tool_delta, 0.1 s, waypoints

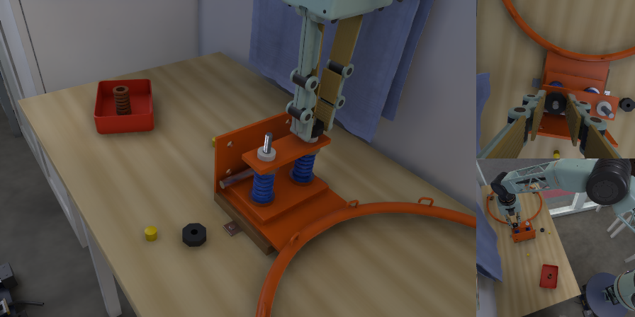R 128 305 493, 0 100 0, -78 0 -62, 34. Camera 465, 3 62 78, 100 -5 0

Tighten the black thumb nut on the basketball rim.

R500500499500500540466
